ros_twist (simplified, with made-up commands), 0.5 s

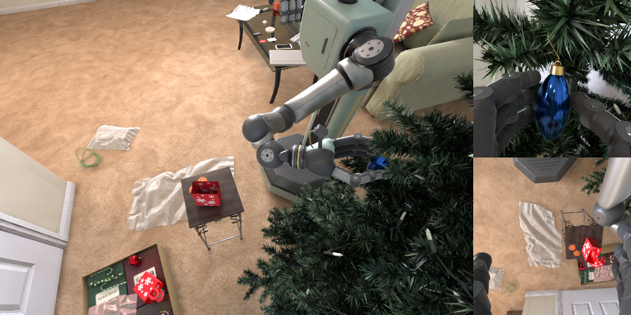R 334 46 1293, 0 0 -100, 0 100 0, 126, tips 0 -75 145, 23 74 147, 0 74 147, -23 74 147. L 330 582 1184, -80 55 25, 57 82 3, 38, tips 0 30 145, 23 -21 147, 0 -26 147, -23 -25 147. Camera 682 735 1578, -14 -55 -82, -95 30 -3

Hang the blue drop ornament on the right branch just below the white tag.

right_twist: {linear: {x: 0.001, y: -0.001, z: 0.000}, angular: {x: 0.00, y: 0.00, z: 0.00}}
right_gripper: {position: 0.126}
right_thumb: {thumb_x: 0.000, thumb_y: 0.000, thumb_z: 0.000}
right_index: {index_x: 0.000, index_y: 0.000, index_z: 0.000}
right_middle: {middle_x: 0.000, middle_y: 0.000, middle_z: 0.000}
right_ring: {ring_x: 0.000, ring_y: 0.000, ring_z: 0.000}
left_twist: {linear: {x: 0.078, y: -0.087, z: -0.036}, angular: {x: 0.08, y: 0.09, z: -0.27}}
left_gripper: {position: 0.056}
left_thumb: {thumb_x: 0.000, thumb_y: 0.008, thumb_z: 0.000}
left_index: {index_x: 0.000, index_y: -0.019, index_z: 0.000}
left_middle: {middle_x: 0.000, middle_y: -0.012, middle_z: 0.000}
left_ring: {ring_x: 0.000, ring_y: -0.012, ring_z: 0.000}
